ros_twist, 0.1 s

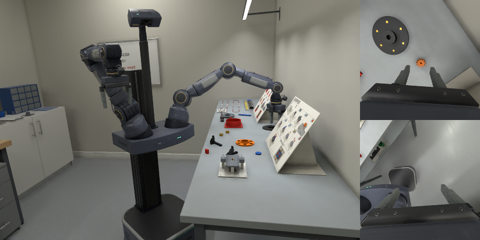R 270 -342 329, 0 0 -100, 0 -100 0, 110. L 492 598 74, -1 0 -100, 98 -19 -1, 53. Base. Camera 1301 -805 511, -76 60 -25, 63 77 -6

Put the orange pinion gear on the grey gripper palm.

right_twist: {linear: {x: -0.005, y: 0.001, z: 0.002}, angular: {x: 0.00, y: 0.00, z: 0.00}}
right_gripper: {position: 0.110}
left_twist: {linear: {x: -0.001, y: 0.002, z: -0.009}, angular: {x: -0.02, y: 0.02, z: 0.00}}
left_gripper: {position: 0.053}
cmd_vel: {linear: {x: 0.000, y: 0.000}, angular: {z: 0.00}}
